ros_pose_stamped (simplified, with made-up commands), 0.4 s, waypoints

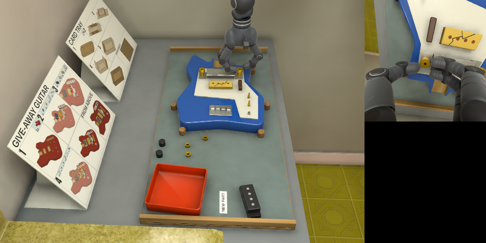R 753 -421 82, -1 0 -100, 92 40 -1, 21, tips 0 -23 158, 15 21 160, -15 21 160. Base. Camera 490 762 911, 29 -68 -67, -93 -35 -5
pose: {position: {x: 0.7528, y: -0.4212, z: 0.0815}, orientation: {x: -0.549, y: -0.836, z: 0.001, w: 0.004}}
gripper: {position: 0.0213}
thumb: {thumb_x: 0.0000, thumb_y: -0.0228, thumb_z: 0.1584}
index: {index_x: 0.0152, index_y: 0.0210, index_z: 0.1599}
middle: {middle_x: -0.0152, middle_y: 0.0209, middle_z: 0.1597}
base: {forward: 0.0000, left: 0.0000, turn_left: 0.000}

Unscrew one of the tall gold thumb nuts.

pose: {position: {x: 0.7505, y: -0.4222, z: 0.0818}, orientation: {x: -0.677, y: -0.736, z: 0.003, w: 0.002}}
gripper: {position: 0.0115}
thumb: {thumb_x: 0.0000, thumb_y: -0.0195, thumb_z: 0.1584}
index: {index_x: 0.0152, index_y: 0.0139, index_z: 0.1599}
middle: {middle_x: -0.0152, middle_y: 0.0140, middle_z: 0.1597}
